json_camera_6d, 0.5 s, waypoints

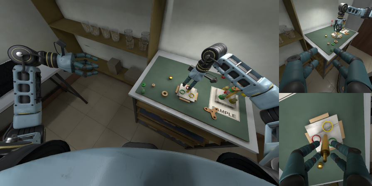R 306 -52 578, -2 52 86, -72 59 -37, 26, tips 18 -21 131, 19 21 131, -19 21 131, -19 -20 131. L -214 -130 444, 88 1 48, 30 77 -56, 39, tips 19 28 131, 19 -27 131, -19 -27 131, -19 27 131. Base. Camera 552, 0 -54 -84
{"right": {"position": [0.306, -0.052, 0.578], "rotation": [0.693, 0.623, -0.362, -0.721, 0.587, -0.369], "gripper": 0.026, "thumb": [0.018, -0.021, 0.131], "index": [0.019, 0.021, 0.131], "middle": [-0.019, 0.021, 0.131], "ring": [-0.019, -0.020, 0.131]}, "left": {"position": [-0.214, -0.130, 0.444], "rotation": [0.375, -0.632, -0.678, 0.300, 0.775, -0.557], "gripper": 0.039, "thumb": [0.019, 0.028, 0.131], "index": [0.019, -0.027, 0.131], "middle": [-0.019, -0.027, 0.131], "ring": [-0.019, 0.027, 0.131]}, "base": [0.000, 0.000, 0.000]}

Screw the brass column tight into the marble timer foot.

{"right": {"position": [0.303, -0.032, 0.566], "rotation": [0.874, -0.409, 0.263, 0.486, 0.754, -0.442], "gripper": 0.026, "thumb": [0.018, -0.021, 0.131], "index": [0.019, 0.021, 0.130], "middle": [-0.019, 0.020, 0.131], "ring": [-0.019, -0.021, 0.131]}, "left": {"position": [-0.214, -0.130, 0.444], "rotation": [0.375, -0.632, -0.678, 0.300, 0.775, -0.556], "gripper": 0.038, "thumb": [0.019, 0.028, 0.131], "index": [0.019, -0.027, 0.131], "middle": [-0.019, -0.027, 0.131], "ring": [-0.019, 0.027, 0.131]}, "base": [0.000, 0.000, 0.000]}
